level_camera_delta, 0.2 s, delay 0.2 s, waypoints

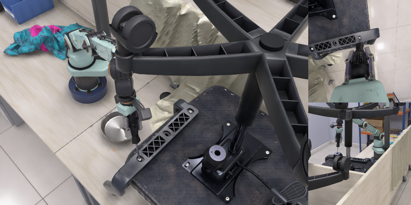R -54 699 450, 9 98 -17, -65 -7 -76, 29. Camera 1828, 0 79 61, 100 0 0

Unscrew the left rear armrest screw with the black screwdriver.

R500503500502514498490
